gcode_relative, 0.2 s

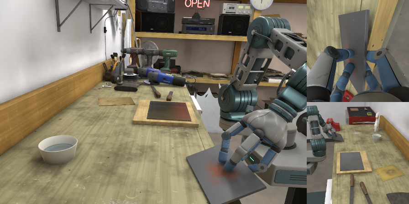R 337 342 39, 58 10 -81, -68 60 -42, 23, tips 0 -24 160, 19 0 159, 0 18 159, -24 0 160. Camera 528 844 337, 3 -96 -28, -100 -4 4

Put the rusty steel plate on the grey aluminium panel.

G91 G1 X2.8 Y0.5 Z7.0 A0.0 B0.0 C0.0 S5.0
